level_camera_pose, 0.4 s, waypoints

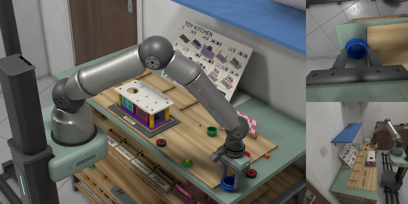R 264 1059 1122, 0 100 0, -64 0 77, 49. Base. Camera 1094, 0 55 84, 100 0 0
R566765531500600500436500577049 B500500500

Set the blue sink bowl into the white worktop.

R559754540501600500436501577039 B500501500
